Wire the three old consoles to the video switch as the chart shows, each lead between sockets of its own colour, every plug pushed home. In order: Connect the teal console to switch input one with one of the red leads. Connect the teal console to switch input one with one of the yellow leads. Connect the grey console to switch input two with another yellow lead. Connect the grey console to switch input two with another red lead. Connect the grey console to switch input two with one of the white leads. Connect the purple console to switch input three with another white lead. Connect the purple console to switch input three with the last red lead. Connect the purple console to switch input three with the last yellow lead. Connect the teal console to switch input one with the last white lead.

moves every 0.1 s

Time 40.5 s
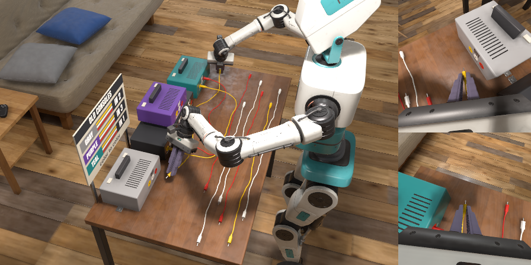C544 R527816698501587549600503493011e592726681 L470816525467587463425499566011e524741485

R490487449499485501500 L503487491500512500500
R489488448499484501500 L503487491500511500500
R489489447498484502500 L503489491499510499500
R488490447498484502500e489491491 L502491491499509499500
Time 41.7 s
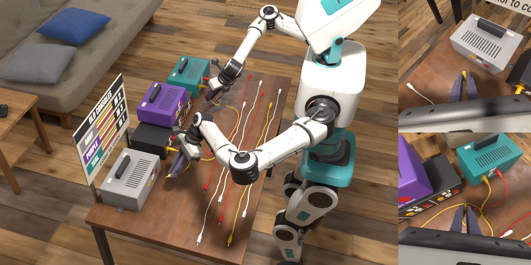C544 R509805629462587531578511562011e576720665 L471805514454586479458500591011e533733461

R483499447499483502500e482499474 L497500492500506500500
R483501447499483502500 L497501493500506500500
R481503448498484502500 L496503493500507500500
R480506449498484502500 L494506493500509500500
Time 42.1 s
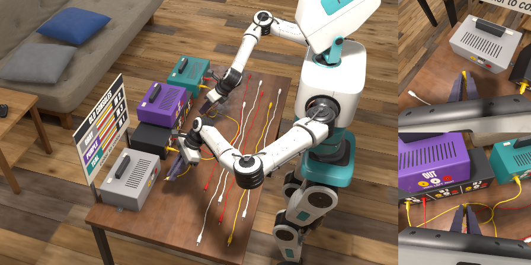C544 R502805608455587521562513578011e568721653 L470805511453586483466500594011e536733456

R478510455499484502500 L490510495500513500500
R477513463499485502500 L488513497500516500500
R480514475499487502500 L488514499500517500500
R485513487499489502500 L489514501500518500500
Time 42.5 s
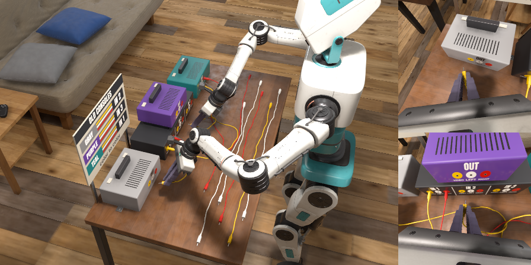C544 R492811589449586508540516590011e563726643 L465811509450587494489500599011e539734452

R489511496499492501500 L491512502500519501500
R491510500499494501500 L492509501500518501500
R492508501 L493507501500518500500
R493506502 L494506502500518500500
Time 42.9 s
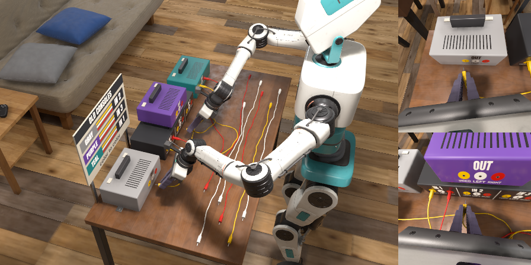C544 R487815588447585502531517593011e563729643 L461815510450586508517500598011e542734450

R495505501500500500500 L496505501500513500500
R497504501 L497503501500508500500
L498501501
hold
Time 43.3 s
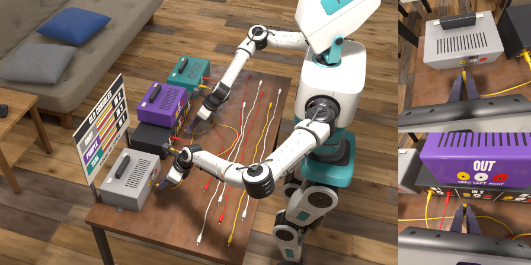C544 R486817588447585502531517593011e563730643 L460817510452586515531500595011e542734449

hold
hold
hold
L501500500
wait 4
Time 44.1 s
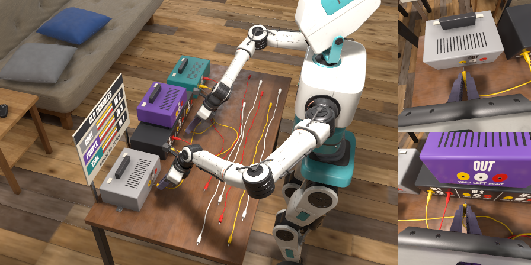C544 R486817589447585502531517593011e563730643 L460817510452586515531500595011e542734449

R492500503 L493501502
R486500505 L487501504
R487501504 L488501505
R490500503 L491500503
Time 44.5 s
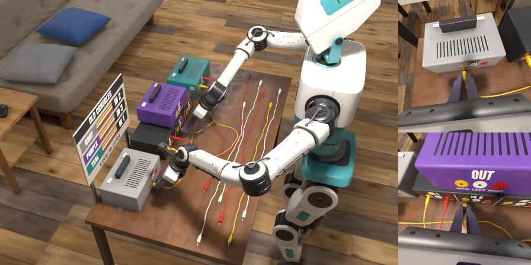C544 R481817590447585502531517593011e563731641 L456817512452586515531500595011e540735452

R491498502 L492498503
R491497503 L490497503
R487497505 L486497504
R484497505 L484496505
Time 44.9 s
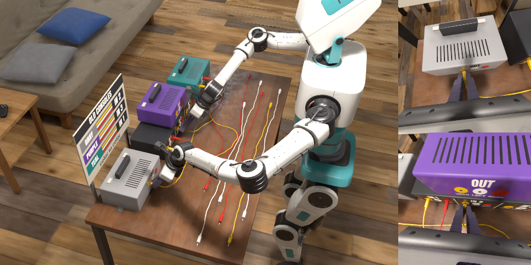C544 R479817591449586502531517593011e562731640 L454817512453587515531500595011e538735455

R485497505 L486496505
R487497505 L489497504
R493498503 L497498501
R501500500 L501499500
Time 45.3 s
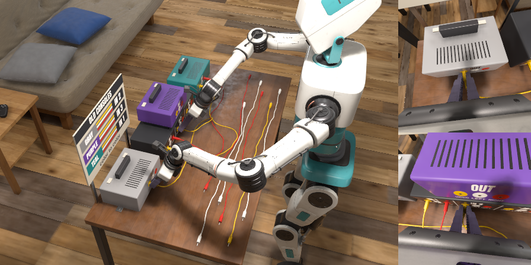C544 R478817591449586502531517593011e562732639 L452817513453587515531501595011e537735455

R501500500 L502500500
R501500500
hold
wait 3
R502500499 L502499500
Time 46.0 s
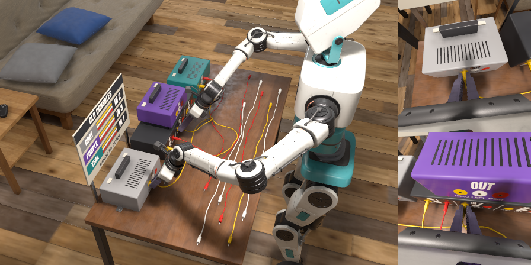C544 R478817591447585502531517593011e562732640 L452817513452586515531500595011e538735454

hold
hold
R503500499500499499511 L502499500500501500511
hold
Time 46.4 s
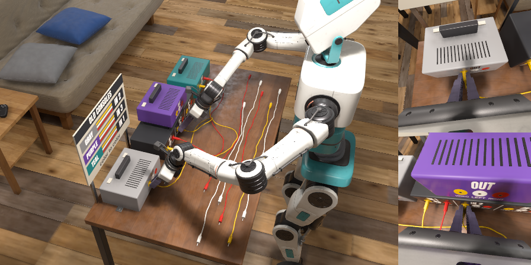C544 R478817591447585502531517594011e562732640 L452817513452586515531500595011e538735454

hold
hold
hold
hold
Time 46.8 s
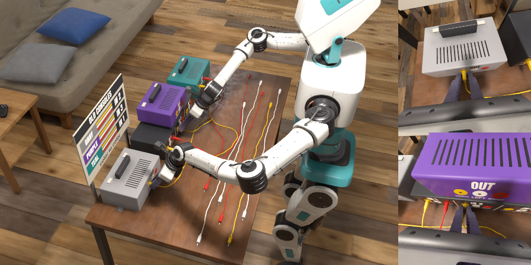C544 R478817591447585502531517594011e562732640 L453817513452586516531500595022e538735454

hold
hold
R501497501 L502498499500499500500
R505493501 L505494499500497500500
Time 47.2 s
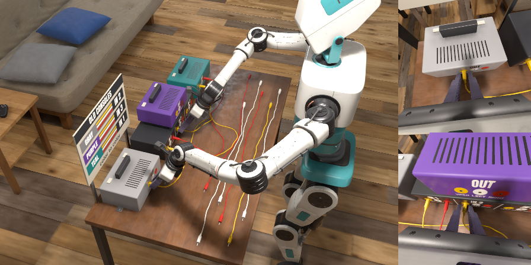C544 R479816591447585502530517594022e563731640 L453817512452586515531500595022e538735454

R511490504500501500500 L508490498500493500500
R516488510500502500500 L512488499500488500500
R522487520500506500500 L516487500500485499500
R529487530501511499500 L520487500500485499500e501494498
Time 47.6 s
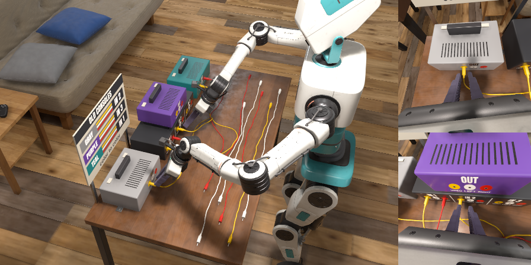C544 R484812594447585503533517593022e565726648 L457812512450586509518500598022e539734452

R533489538501514498500 L521489500500486500500e501495498
R533492541501516497500 L520492500500487500500e500495499
R533495543501517497500 L518494502500487500500e498499502
R532496544501517498500 L518496503500488500500e498500502
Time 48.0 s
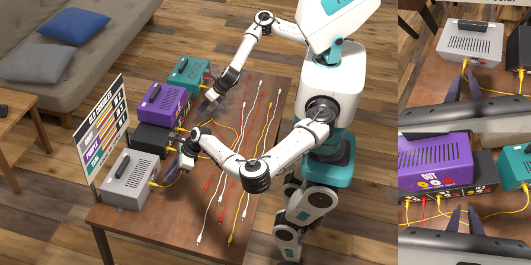C544 R500807613452586517555515582022e572721660 L467807512449586497494500600022e539732452

R531497545501516498500 L518498503500489500500
R531499545501516497500 L517498502500490500500
R531500545501517497500 L517499503500490499500
R530500546501517497500e521495521 L516500503500490499500
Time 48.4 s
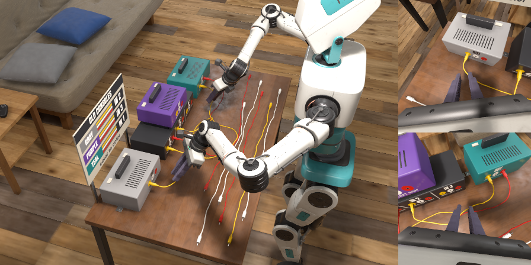C544 R514806632460587528574513566022e581720671 L475806513450586489478500598022e538732453

R530501546501516498500e522494520 L516501503500490500500
R530502545501516498500 L516502503500490500500
R530502545501516498500 L516502503500490499500
R530502545501516497500 L516502503500490499500
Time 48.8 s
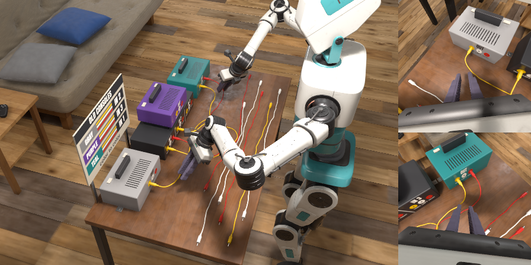C544 R528807652470588537588510546022e592718680 L482807514453586482463500593022e536734456

R530503545501516497500 L516503503500490500500
R529504544501516498500 L516504503500490500500
R530504545502516498500 L516504502500490500500
R530505544502516498500 L516505503500489500500
